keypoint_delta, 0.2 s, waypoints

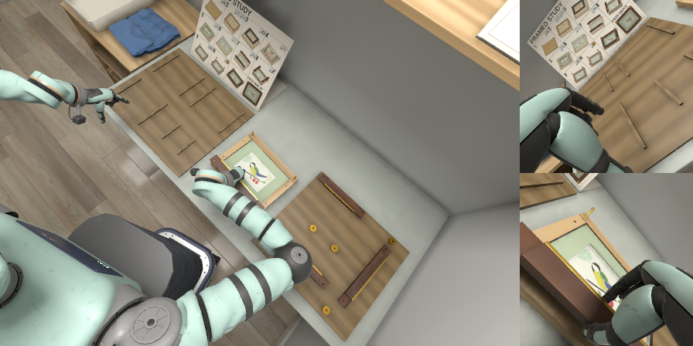R -15 804 269, 3 100 -2, 74 -1 67, 17, tips 12 19 105, 12 58 106, 6 38 53. L -412 711 469, 0 100 0, -63 0 -78, 60, tips 13 10 103, 13 -89 104, 5 -36 62. Base. Camera 871, 8 93 35, 100 -8 0

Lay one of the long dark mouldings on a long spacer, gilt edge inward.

R501502499510501512487501492t501513497i502487497m500500500 L500500500497500496503500504t501500500i500500500m500500500 B500500500
